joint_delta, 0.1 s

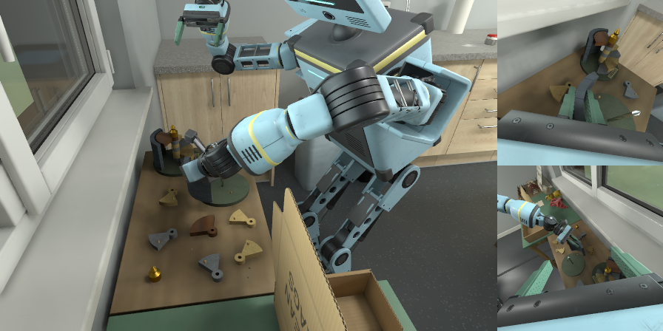R joints 97 45 -17 115 -87 94 6, 488 -207 408, 46 67 -58, 82 -57 0, 110. L joints 139 22 -139 90 28 18 -105, 602 18 118, 25 -78 -58, -95 -31 1, 19. Torso joints 391. Base. Camera 752 765 639, -34 -76 -56, -91 41 0

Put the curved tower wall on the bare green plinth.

R501500500500500500500500 L485475506446435595522482
